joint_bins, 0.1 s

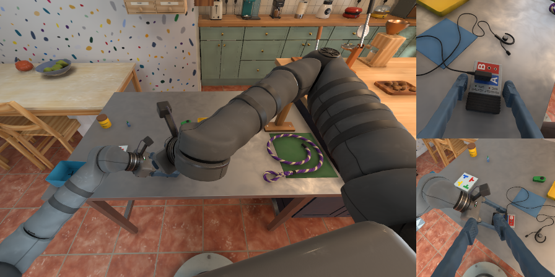R joints 96 23 -91 143 -164 106 59, 400 38 238, 61 36 -70, 51 -86 0, 30. L joints 30 36 -44 109 -131 74 -51, 494 36 26, 18 -70 -69, -97 -24 0, 66. Camera 97 -19 606, 65 -17 -74, -25 -97 0

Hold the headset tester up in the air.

128 128 128 128 128 128 128 62 128 128 128 128 128 128 128 135
